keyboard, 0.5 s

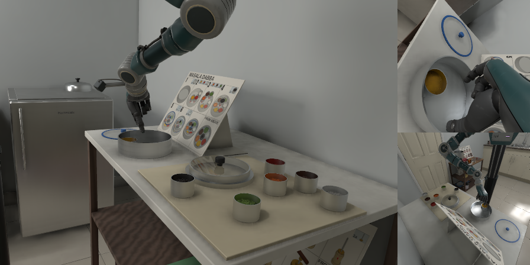R -183 237 1023, 23 96 12, -33 -4 94, 51, tips 15 2 125, 15 92 125, 6 44 74, -10 40 65, -21 39 58. Base. Camera 340, 1 24 97, 100 -6 0

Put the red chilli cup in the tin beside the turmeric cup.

> d81 r3 s29 i3 e18 j7 little 0 0 2
